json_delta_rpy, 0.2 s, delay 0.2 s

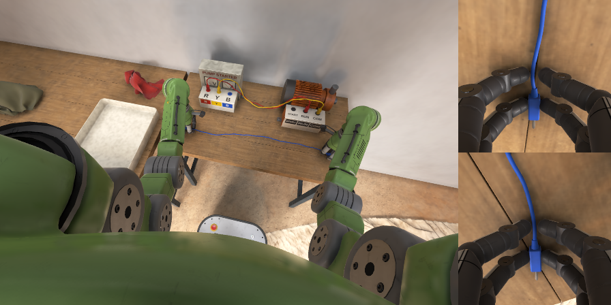R 543 -337 16, 0 -1 -100, 90 -43 0, 5, tips 19 -10 147, 18 11 147, -18 14 148, -18 -13 148. L 529 306 15, 0 1 -100, -100 -9 0, 8, tips 18 11 146, 18 -13 146, -18 -14 147, -18 13 147. Base. Camera 100 14 769, 41 9 -91, 22 -98 0

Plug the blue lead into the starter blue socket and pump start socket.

{"right": {"grip": 0.00, "thumb": {"thumb_x": 0.0, "thumb_y": 3.0, "thumb_z": 0.3}, "index": {"index_x": 0.0, "index_y": -1.8, "index_z": 0.0}}, "left": {"grip": 0.00, "thumb": {"thumb_x": 0.0, "thumb_y": -3.3, "thumb_z": 0.0}, "index": {"index_x": 0.0, "index_y": 2.5, "index_z": 0.1}}}
